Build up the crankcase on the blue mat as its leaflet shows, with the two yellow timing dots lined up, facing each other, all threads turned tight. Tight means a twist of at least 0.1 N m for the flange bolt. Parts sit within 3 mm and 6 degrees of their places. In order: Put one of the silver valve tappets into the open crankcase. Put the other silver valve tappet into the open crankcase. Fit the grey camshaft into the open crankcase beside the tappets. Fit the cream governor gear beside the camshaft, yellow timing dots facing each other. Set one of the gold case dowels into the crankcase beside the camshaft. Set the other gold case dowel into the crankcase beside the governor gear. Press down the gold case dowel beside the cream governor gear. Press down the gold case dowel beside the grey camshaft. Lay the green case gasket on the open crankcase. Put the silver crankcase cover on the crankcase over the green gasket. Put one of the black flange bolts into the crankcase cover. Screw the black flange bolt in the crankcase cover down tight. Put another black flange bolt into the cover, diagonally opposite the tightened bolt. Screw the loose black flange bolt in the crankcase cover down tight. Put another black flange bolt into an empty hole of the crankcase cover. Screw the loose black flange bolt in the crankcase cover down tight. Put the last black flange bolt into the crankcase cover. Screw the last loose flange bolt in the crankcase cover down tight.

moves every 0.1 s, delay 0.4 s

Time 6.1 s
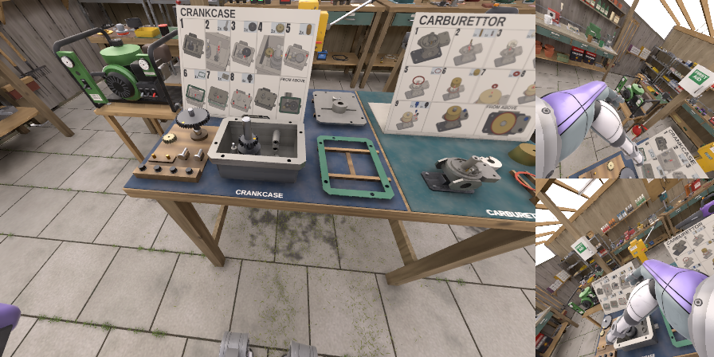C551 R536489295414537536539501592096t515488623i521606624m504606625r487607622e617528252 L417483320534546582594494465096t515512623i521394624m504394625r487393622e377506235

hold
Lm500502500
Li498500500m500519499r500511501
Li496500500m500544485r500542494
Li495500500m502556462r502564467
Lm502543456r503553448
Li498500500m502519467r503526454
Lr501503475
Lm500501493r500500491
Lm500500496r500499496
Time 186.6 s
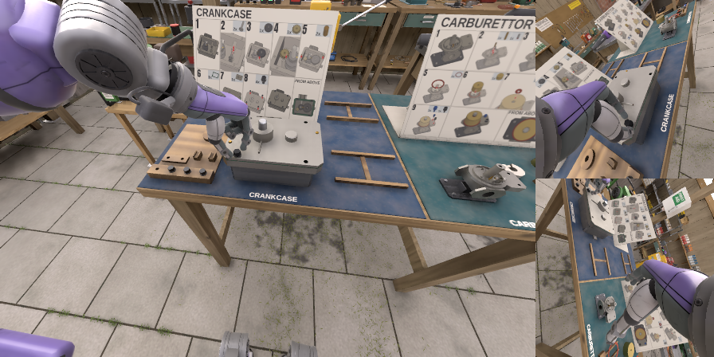C551 R604527276536591523446500584096t515488623i521606624m504606625r487607622e598486173 L485561319504600503422505437008t515470624i515436625m507458572r490460566e394510278

L501500501500440501500e565471528
L501500500499440501500e565463517
L500500500499440502500e562462507
L500500500500442502500e553471502
L500500500500460501500e535482499
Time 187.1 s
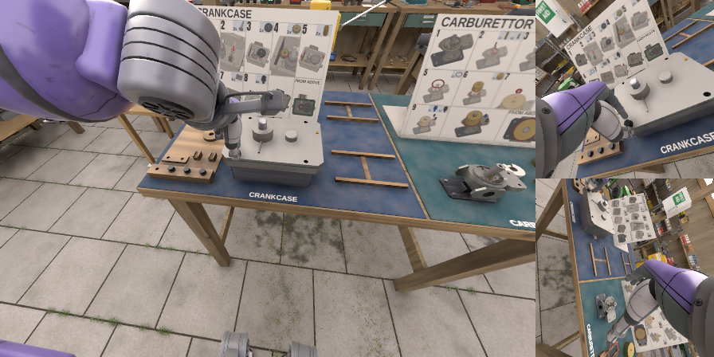C551 R604527276536591523446500584096t515488623i521606624m504606625r487607622e598486173 L485561319501600505515505401009t515470624i515436625m506456574r490460566e413507294

L500500500500482500500
hold
hold
Lt500499500
L501500500t500496500i500504500
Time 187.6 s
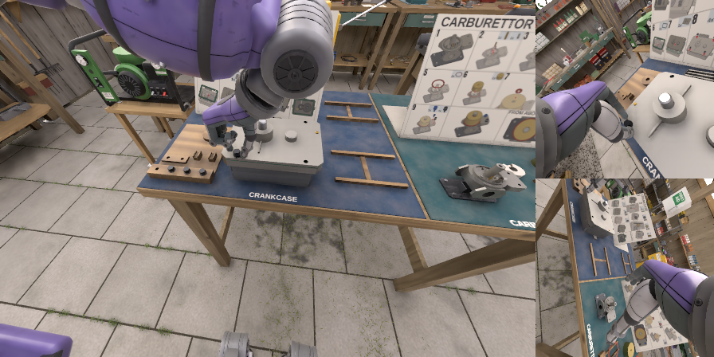C551 R604527276536591523446500584096t515488623i521606624m504606625r487607622e598486173 L485561319495600502590505457009t515470624i515436625m506456574r490460566e440492298

hold
L500500500500501500500t500496500
Lt500496500i500504500
L500500500500502500500t500501500i501504500
L500500500500503500500
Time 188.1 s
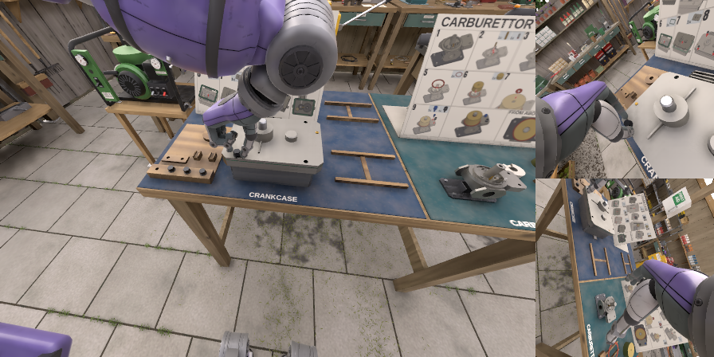C551 R604527276536591523446500584096t515488623i521606624m504606625r487607622e598486173 L485561319496600502592505460006t515468624i516438625m506456574r490460566e441491298

L500500500500505500500t501494498i501505498
L500500500500510500500t501487496i501511496m500500497r500500497
L500500500500519500500t501482494i502516493
L500500500500535500500m500500497r500500497
L499500500500548500500m500500497r500500497e462498488
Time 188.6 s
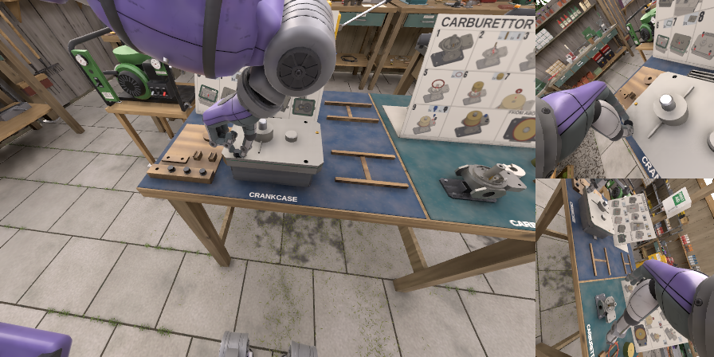C551 R604527276536591523446500584096t515488623i521606624m504606625r487607622e598486173 L485561319496600502590505457004t515468624i516441626m506456574r490460566e441491297

L499500500500554500500m500500497r500500497e449510487
L500500500500554500500m500500497e439530488
L499500500500554499500m500500497r500499497
L499499500500554499500
L499499500500553500500m500500497r500499497
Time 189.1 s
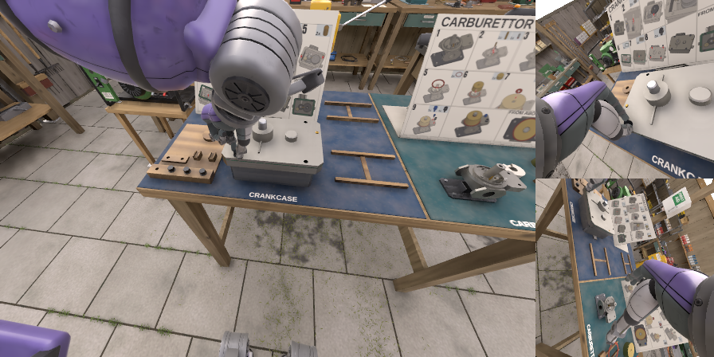C551 R604527276535591523446500584096t515488623i521606624m504606625r487607622e598486173 L485561319497600504551505414001t515465624i516443625m506456570r490460562e430491295

L499500500500552500500
L499500500500548499500m500500497r500499498
L499500501500544499500
L500500501499542499500t501485495m500499498r500499499
L500499501499541499500e500503501
